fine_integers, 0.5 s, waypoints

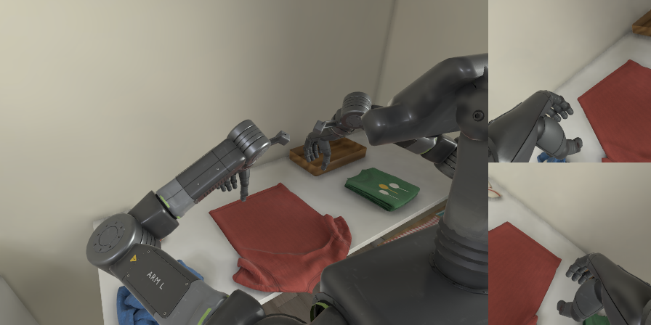R 553 -162 222, -1 0 -100, 99 14 -1, 45, tips 14 17 125, 21 77 125, 4 77 125, -13 78 122, -28 79 109. L 513 115 223, -1 0 -100, -99 -14 1, 44, tips 15 -17 125, 21 -77 125, 4 -77 126, -13 -78 122, -28 -79 109. Base. Camera -69 292 675, 81 -28 -51, -35 -93 -5
55326,-16153,22153,-20543,-23712,157,4527,1446,1686,12461,2114,7694,12537,401,7731,12494,-1281,7762,12200,-2766,7891,10943,51290,11468,22274,23697,-20503,-68,4450,1507,-1712,12452,2110,-7673,12545,403,-7651,12553,-1279,-7758,12194,-2788,-7914,10912,0,0,0

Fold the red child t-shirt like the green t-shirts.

55172,-16229,13975,-20551,-23698,143,4544,1459,1663,12462,2111,7703,12535,404,7737,12490,-1279,7780,12203,-2759,7909,10941,51125,11482,14030,23696,-20486,-90,4484,1520,-1690,12453,2107,-7717,12543,407,-7656,12549,-1277,-7776,12197,-2781,-7933,10910,-5,-1,0
